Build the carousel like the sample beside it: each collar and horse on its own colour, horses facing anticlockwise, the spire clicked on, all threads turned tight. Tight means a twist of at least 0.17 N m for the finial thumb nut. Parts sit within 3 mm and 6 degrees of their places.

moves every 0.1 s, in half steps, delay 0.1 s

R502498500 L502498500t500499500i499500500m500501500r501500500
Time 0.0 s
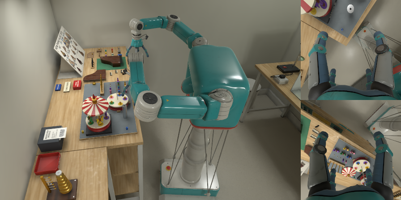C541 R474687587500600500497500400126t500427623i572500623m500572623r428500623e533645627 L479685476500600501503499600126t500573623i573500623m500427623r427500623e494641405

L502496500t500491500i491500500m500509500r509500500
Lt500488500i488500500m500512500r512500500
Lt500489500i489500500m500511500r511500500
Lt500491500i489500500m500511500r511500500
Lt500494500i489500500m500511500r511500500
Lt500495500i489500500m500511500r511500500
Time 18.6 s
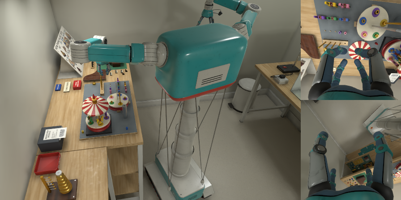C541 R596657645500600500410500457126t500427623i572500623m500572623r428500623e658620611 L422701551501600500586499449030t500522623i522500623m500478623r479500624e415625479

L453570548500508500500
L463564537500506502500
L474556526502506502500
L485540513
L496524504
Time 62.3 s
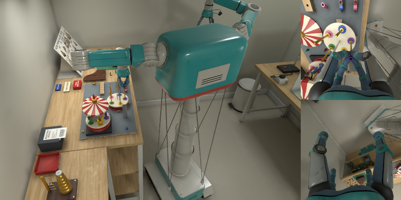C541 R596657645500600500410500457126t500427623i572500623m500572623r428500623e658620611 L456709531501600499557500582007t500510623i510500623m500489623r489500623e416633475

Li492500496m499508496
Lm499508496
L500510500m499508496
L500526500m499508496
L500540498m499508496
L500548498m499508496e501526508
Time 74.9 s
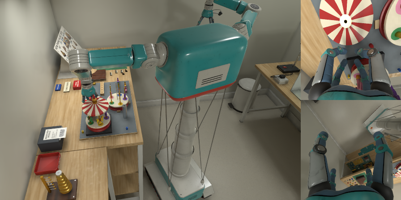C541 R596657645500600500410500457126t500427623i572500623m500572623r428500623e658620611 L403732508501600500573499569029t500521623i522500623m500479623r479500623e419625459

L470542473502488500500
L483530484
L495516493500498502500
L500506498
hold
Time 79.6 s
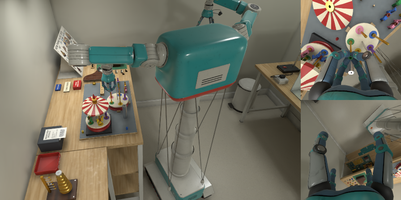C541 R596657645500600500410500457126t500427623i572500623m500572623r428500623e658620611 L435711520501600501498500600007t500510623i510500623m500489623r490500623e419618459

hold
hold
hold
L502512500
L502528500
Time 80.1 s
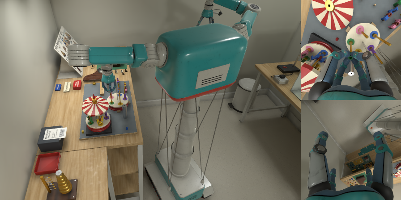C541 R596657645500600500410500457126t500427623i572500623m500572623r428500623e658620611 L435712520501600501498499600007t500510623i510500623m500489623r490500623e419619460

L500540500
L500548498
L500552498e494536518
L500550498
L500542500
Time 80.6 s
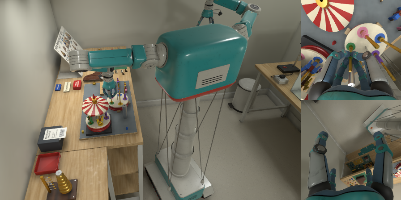C541 R596657645500600500410500457126t500427623i572500623m500572623r428500623e658621611 L435725520502600500498500600007t500510623i510500623m500489623r490500623e418627463

L500532498
L500516498
L500504498
hold
hold
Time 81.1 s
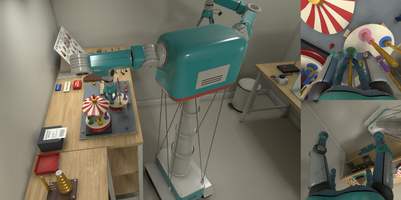C541 R596657645500600500410500457126t500427623i572500623m500572623r428500623e658621611 L435731520502600501498499600007t500510623i510500623m500489623r490500623e417632464

Lt500496498i494500497m500506497r506500497
L500496500t500499499i498500499m500502499r502500499
Lt500501500i501500500m500499500r499500500
Lt500502500i502500500m500498500r498500500
Lt500503500i503500500m500497500r497500500
L502494498t500503500i503500500m500497500r497500500
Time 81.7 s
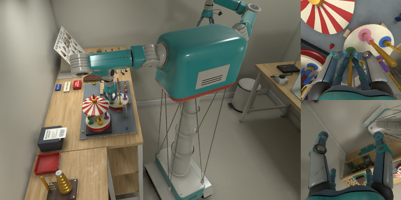C541 R596657645500600500410500457126t500427623i572500623m500572623r428500623e658621611 L435731520502600501498499600010t500511623i512500623m500488623r488500623e417632465

L502482498t500503500r497500500
L502466498i502500500
L500438500t500502500r498500500
L500412500i501500500
L498406498500502498500
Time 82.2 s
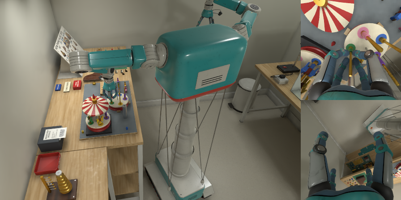C541 R596657645500600500410500457126t500427623i572500623m500572623r428500623e658621611 L435724520501600501498499600017t500515623i515500623m500485623r485500623e418627463

L492412495502504498500
L465428485504508496500
L436448474505512494500
L417470464507516493500
L410486454509520491500
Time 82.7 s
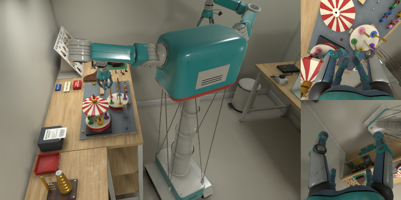C541 R596657645500600500410500457126t500427623i572500623m500572623r428500623e658621611 L428703517504600503504497600018t500516623i515500623m500485623r484500623e423609455

L411500446509522489500
L415508440509524489500
L421516437509526489500
L426524429507528489500
L435530424507528487500
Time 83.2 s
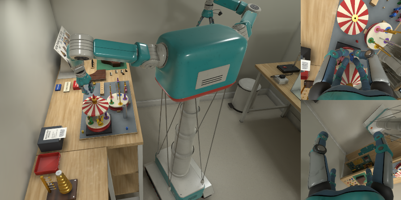C541 R596657645500600500410500457126t500427623i572500623m500572623r428500623e658621611 L404704503515598509523488597018t500516623i515500623m500485623r484500623e427604451

L443534423507526487500
L453540419507526489500
L463548416505524488500
L479556416503522490500
L493562419503520490500
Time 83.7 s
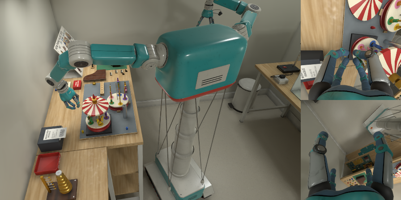C541 R596657645500600500410500457126t500427623i572500623m500572623r428500623e658621611 L390715481529595510542478588018t500516623i515500623m500485623r484500623e423614453

L512568431503518492500
L529572442503512494500
L537566463500506498500
L538556481
L529540495
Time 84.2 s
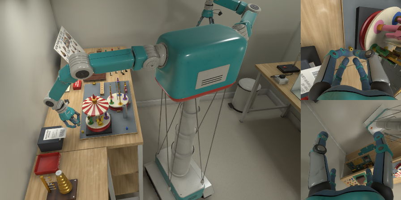C541 R596657645500600500410500457126t500427623i572500623m500572623r428500623e658621611 L394734464536593507551473582018t500516623i515500623m500485623r484500623e421628453

L516524499
hold
L502500500
hold
hold
hold
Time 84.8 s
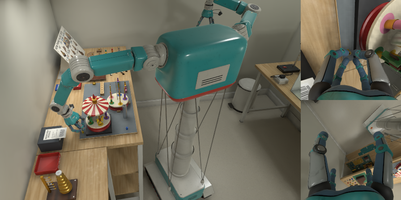C541 R596657645500600500410500457126t500427623i572500623m500572623r428500623e658621611 L398740464536593507552474582018t500516623i515500623m500485623r484500623e421631453

hold
hold
L500498500
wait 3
L502500498
L504502498
L504504498
L502508498
L500510498
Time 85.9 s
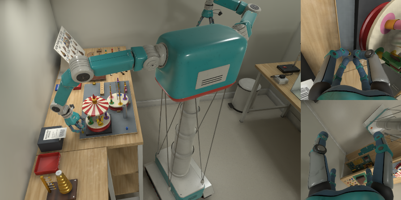C541 R596657645500600500410500457126t500427623i572500623m500572623r428500623e658621611 L399741464536593507552474582018t500516623i515500623m500485623r484500623e421632453

L500510500
L500510500
L500510498
L500508498
L500506500
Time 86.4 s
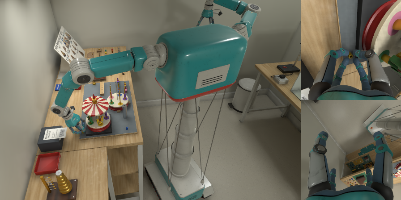C541 R596657645500600500410500457126t500427623i572500623m500572623r428500623e658621611 L398744464536593507552474582018t500516623i515500623m500485623r484500623e421635453

hold
hold
hold
L500498498t500496500i495500500m500505500r505500500
hold
Lt500496500i495500500m500505500r506500500
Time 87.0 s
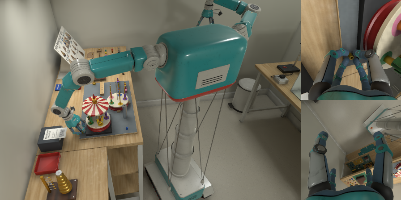C541 R596657645500600500410500457126t500427623i572500623m500572623r428500623e658621611 L398745464536593507552474582017t500515623i515500623m500485623r485500623e421636453

Lt500496501i494500500m500506500r506500500
Lt500500499i498500499m500501499r502500499
Lt500497498i494500497m500506497r507500496
Lt500494496i491500494m500509494r510500494
Lm500509495r509500495
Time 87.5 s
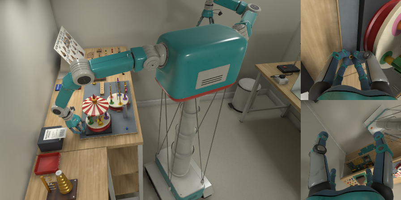C541 R596657645500600500410500457126t500427623i572500623m500572623r428500623e658621611 L398745464536593507552474582010t500512623i511500624m500489624r489500624e421636453

Lt500495498m500508496
Li492500496
hold
hold
L498482498
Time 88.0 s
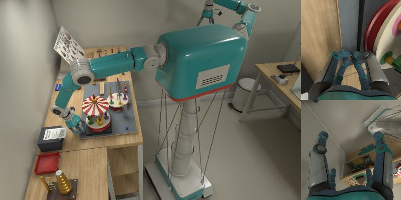C541 R596657645500600500410500457126t500427623i572500623m500572623r428500623e658621611 L398745464536593507552474582008t500511623i510500623m500490623r490500623e421636453

L494464497
L486438499502498500500
L480416500502494502500
L482402504500492502500
L489400511500490502500
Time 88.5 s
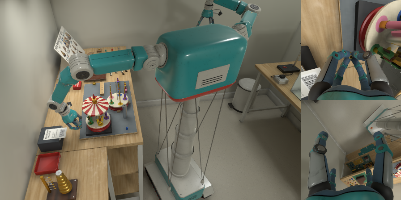C541 R596657645500600500410500457126t500427623i572500623m500572623r428500623e658621611 L396736463536593508551473582008t500511623i510500623m500490623r490500623e421626452

L496398518500490502500
L508398525500490502500
L521404534500488502500
L532410543502486502500
L544422550502486504500e537430487
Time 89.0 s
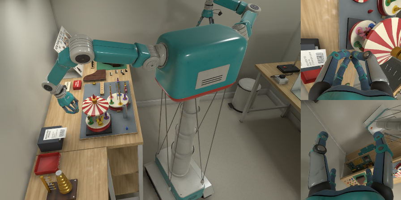C541 R596657645500600500410500457126t500427623i572500623m500572623r428500623e658621611 L396707470532594511542475587008t500511623i510500623m500490623r490500623e428604449

L553434555500488504500
L561450560500488502500
L568462564500486502500
L574476567500486502500
L578486567500486502500
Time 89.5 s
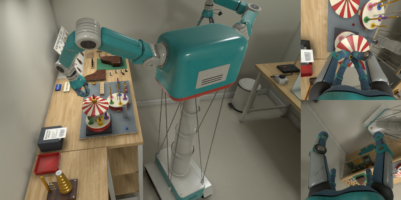C541 R596657645500600500410500457126t500427623i572500623m500572623r428500623e658620611 L410690485527595515532477592008t500511623i510500623m500490623r490500623e437587447

L578500565500488502500
L576510565498488504500
L577522563498488504500
L575532561500488502500
L571542557500490502500
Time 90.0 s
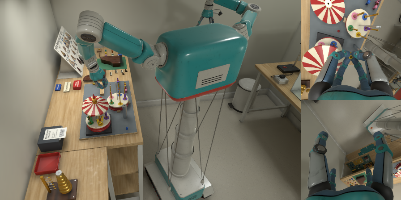C541 R596657645500600500410500457126t500427623i572500623m500572623r428500623e658620611 L429691502522596516523479595008t500511623i510500623m500490623r490500623e438584452

L570548550498490502500e446572515
L557550539500492502500
L539548530502492502500
L523538516
L507524507
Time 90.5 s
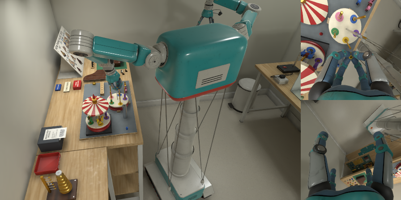C541 R596657645500600500410500457126t500427623i572500623m500572623r428500623e658620611 L448705516520596517515480597008t500511623i510500623m500490623r490500623e425605453

L502510502
L502502500500500502500
hold
hold
hold
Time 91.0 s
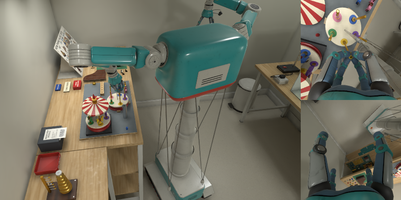C541 R596657645500600500410500457126t500427623i572500623m500572623r428500623e658620611 L450708517519597518514480597008t500511623i510500623m500490623r490500623e423614451

Lt500495497i492501496m501507497r507501496
L500498498
L498500496
L500504496
L500506498
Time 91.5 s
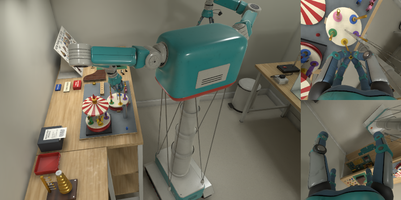C541 R596657645500600500410500457126t500427623i572500623m500572623r428500623e658620611 L449708517519597518514480597008t500511622i510500623m500490623r490500623e424613451

L500506500
L500506498
L500506498
L500506498
L502504500i492501496m501508496r507501497
